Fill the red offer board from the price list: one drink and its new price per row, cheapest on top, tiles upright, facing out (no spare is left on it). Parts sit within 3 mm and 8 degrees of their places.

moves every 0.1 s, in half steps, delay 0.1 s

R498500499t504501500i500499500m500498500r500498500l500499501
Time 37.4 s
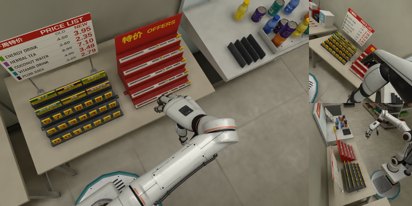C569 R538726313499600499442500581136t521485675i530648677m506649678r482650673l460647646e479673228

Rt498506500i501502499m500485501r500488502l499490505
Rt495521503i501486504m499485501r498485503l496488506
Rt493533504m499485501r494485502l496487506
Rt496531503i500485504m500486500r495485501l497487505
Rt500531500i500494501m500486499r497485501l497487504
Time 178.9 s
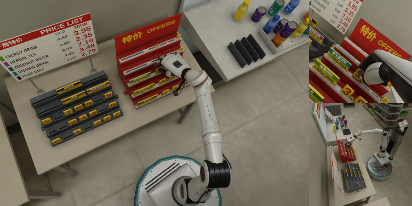C569 R538797408478594524441467574000t526576670i531597682m504591682r487547595l472547589e580733268

R501512498
R501510498
R501508498
hold
hold
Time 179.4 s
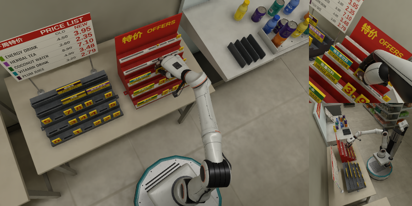C569 R538800408478594525442467574000t526576670i531597682m504592682r487547595l472547589e580733268

Rt498491502i500503500m500505500
Rt497488502i500505500m500508500
Rt497489500i500506499m500507499
R500500500t498493500
Rt500501500i499505499m501501498
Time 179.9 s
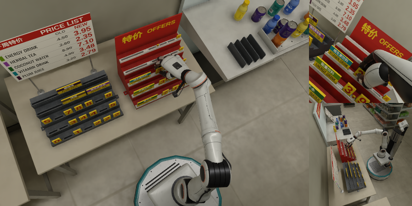C569 R538800408478594524442467574014t523566671i531602681m504599681r487547595l472547589e580733268

Rt501504501i499503499m501501498
R501498498t501505500i499503499m501501498
Ri500501499
Ri500499499m501501499
Ri500498499
Ri500498499
hold
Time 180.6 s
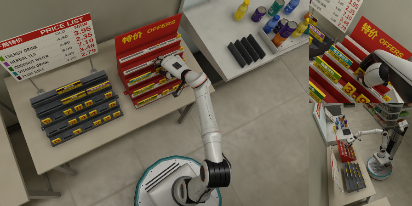C569 R538801408478594524442467574012t524569671i530604679m506600678r487547595l472547589e580733269

R501494498
R501478498
R499462497
R494458495
R487464490
R471468477
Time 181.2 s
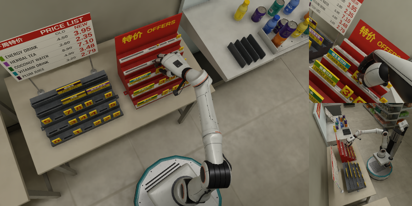C569 R538794407478594525442467574012t524569671i530604678m506601678r487547595l472547589e580733267

R453476464
R434482452502502501500
R424484445
R414488438502502501500
R413496437502504501500
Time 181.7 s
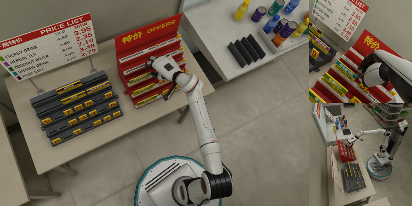C569 R524788397478594526443466575012t524569671i530604678m506601678r487547595l472547589e580732258

R409500435
R407502434501502503500
R410508438503502504500
R413512440503502504500
R419514442501502503500
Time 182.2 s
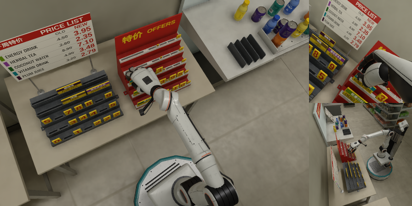C569 R499789381479593529445465576012t524569671i530604678m506601678r487547595l472547589e584733249

R423516444501502503500
R424522446501502503500
R424526446499504502500
R422530446
R420536445501502503500
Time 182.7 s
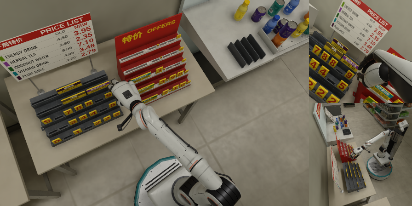C569 R478794366479593531448463577012t524569671i530604678m506601678r487547595l472547589e585733251

R420542445
R424544446502502501500
R432546452
R443546462
R460546472
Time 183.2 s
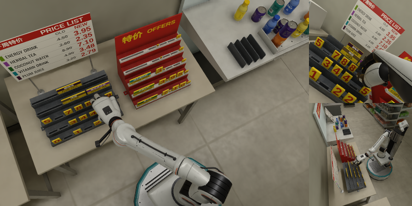C569 R457806351480592533450461577012t524569671i530604678m506601678r487547595l472547589e578732257

R481546484
R497542496
R504530502
R504520502499500502500
hold
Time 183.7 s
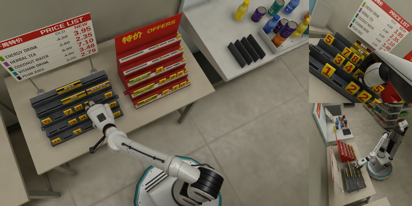C569 R451817348480592533450461577012t524569671i530604678m506601678r487547595l472547589e572733260

hold
hold
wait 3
R504498502
hold
hold
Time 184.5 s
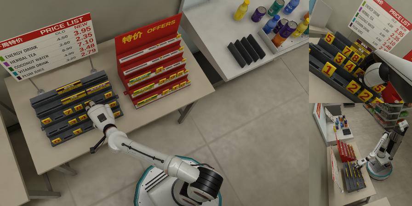C569 R451818348479592532450461577012t524569671i530604678m506601678r487547595l472547589e571733260

Rt501506498i500497500m500496500
Rt502508496i501494501m499493501
Ri501494501
Ri501494501m500493501
Rt501504498i500494500m500493501
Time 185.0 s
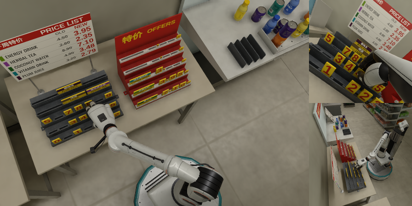C569 R451818348479592532450461577001t525575669i531599679m505595679r487547595l472547589e571733260

Rt501506497i500494500m500493501
Rt502509496i500494500m500493500
Rt502511495i500494500m501491499
Rt502513494i500494500
Rt502514493i500493500
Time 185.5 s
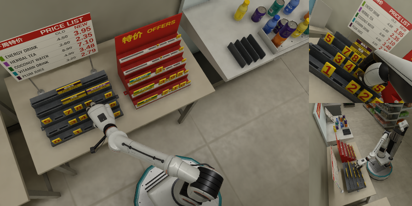C569 R451818348479592533450461577000t526576669i531597681m505592683r487547595l472547589e571733260

hold
hold
R501480498
R503462499
R508450502
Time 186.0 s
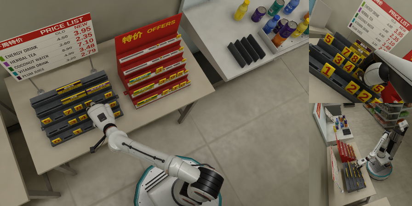C569 R451816348479592533450461577000t526576669i532597682m505592683r487547595l472547589e572733260

R515450505t499501499
R532450513t499502498
R550454521500498500500t498503497
R568456530t497506496
R579456535t497509495
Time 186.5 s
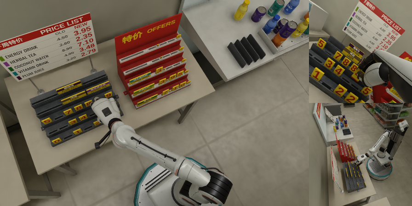C569 R459803351479592532449461577000t526573669i532595682m505589682r487547595l472547589e579732256

R588460539498498499500t497512494
R593464542
R591470542500498500500
R585474540
R581480540
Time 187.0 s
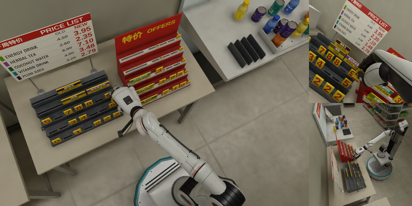C569 R483794362477592531448462576000t525575668i532596682m505590682r487547595l472547589e589733247

R581482540499498497500
R581484540
R585482544
R589486546498498499500
R592488550
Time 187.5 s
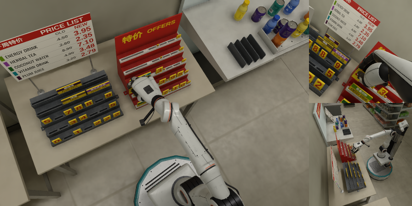C569 R505789373477593530447462576000t525575668i532596682m505590682r487547595l472547589e589734240

R596488554501498498500
R597490557501498498500
R595494560499498497500
R594498564
R590498567499498497500
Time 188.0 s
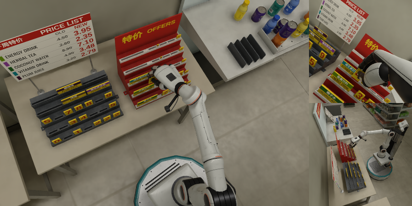C569 R530787389476593528444463575000t525575668i532596682m505590682r487547595l472547589e583733245

R581500567
R574504568
R558506565501500498500
R547508564
R531512556
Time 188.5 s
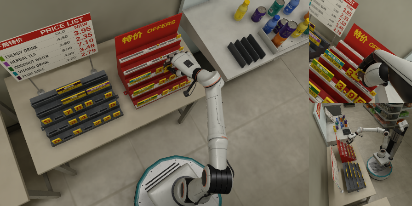C569 R550787407476593527443464574000t525575668i532596682m505590682r487547595l472547589e581733263

R518516546
R508520526
R503522508
R499518497
R499512497
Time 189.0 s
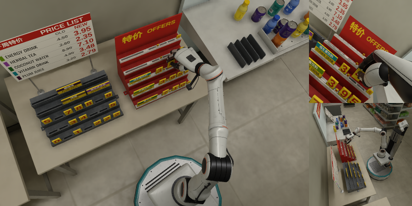C569 R554793415477593527443464574000t525575668i532596682m505590682r487547595l472547589e583734274

R499506497
R499504497
hold
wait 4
R499498497
hold
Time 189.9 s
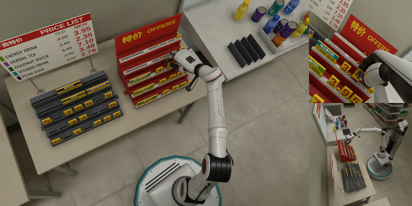C569 R553795415477593528443464574000t525575668i532596682m505590682r487547595l472547589e583734274

R499500497
hold
hold
hold
R499500502501502503500
R498502504505504504500
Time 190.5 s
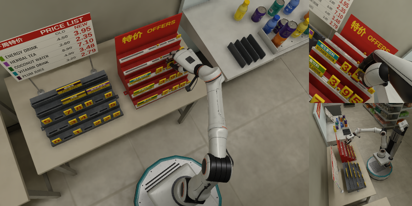C569 R553795415477593528443464574000t525575668i532596682m505590682r487547595l472547589e582734274

R498508504
R500508500
R500510500
R501510498
R501510498
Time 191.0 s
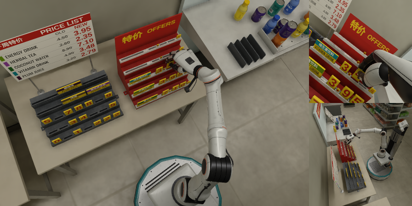C569 R553797416476592530445462574000t525575668i532596682m505590682r487547595l472547589e582734273

R501510498
R501510498
R499510497
R501508498
hold
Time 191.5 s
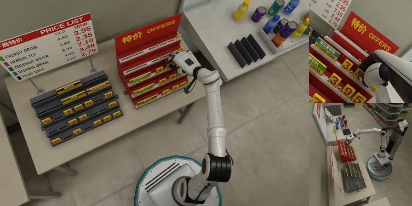C569 R553800416476592530445461574000t525575668i532596682m505590682r487547595l472547589e582734274

hold
hold
Rt498490506i500504500m500507500
Rt499489506i500506500m500507499
Rt498487507i499506500m500507499
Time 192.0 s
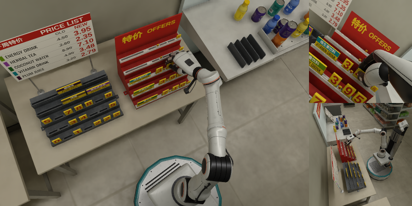C569 R553800416476592530445461574003t524571671i532598682m505593682r487547595l472547589e583734274

Rt500495502i499506500m500505499
R498498499t500503498i499506499m500503498
Rt501506497i500506499m500502498
Rt501505497i500505499m500501498
R501498498i500501499m501501498
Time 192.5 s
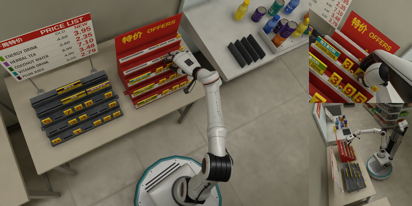C569 R553801416476592530445462574015t524567673i531608681m505599679r487547595l472547589e582734274

Ri499498499m501502498
Ri499497499
Ri500497499m500501500
Ri500497499m499500501
R501496498i500498499m499499501
R501480498m499499501
R499462497
